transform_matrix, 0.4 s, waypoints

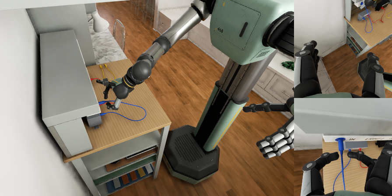R 723 -19 225, 63 -24 -74, -4 -96 27, 19, tips 0 -19 129, 23 103 129, 0 18 131, -23 103 129. L 386 404 414, 65 -34 -68, -56 -82 -13, 126, tips 0 76 145, 23 -74 147, 0 -74 147, -23 -74 147. Base. Camera 788 517 783, -32 -63 -71, -91 41 5
right matrix: 0.778 -0.039 0.627 0.723 0.142 -0.961 -0.236 -0.019 0.613 0.272 -0.742 0.225; gripper: 0.019; thumb: 0.000 -0.019 0.129; index: 0.023 0.103 0.129; middle: 0.000 0.018 0.131; ring: -0.023 0.103 0.129
left matrix: 0.509 -0.561 0.653 0.386 -0.464 -0.818 -0.341 0.404 0.725 -0.130 -0.676 0.414; gripper: 0.126; thumb: 0.000 0.076 0.145; index: 0.023 -0.074 0.147; middle: 0.000 -0.074 0.147; ring: -0.023 -0.074 0.147
base: 0.000 0.000 0.000

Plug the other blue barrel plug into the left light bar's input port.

right matrix: 0.776 -0.030 0.630 0.724 0.150 -0.962 -0.230 -0.020 0.613 0.272 -0.742 0.226; gripper: 0.010; thumb: 0.000 -0.015 0.129; middle: 0.000 0.013 0.130
left matrix: 0.508 -0.561 0.654 0.386 -0.465 -0.818 -0.340 0.404 0.725 -0.131 -0.676 0.414
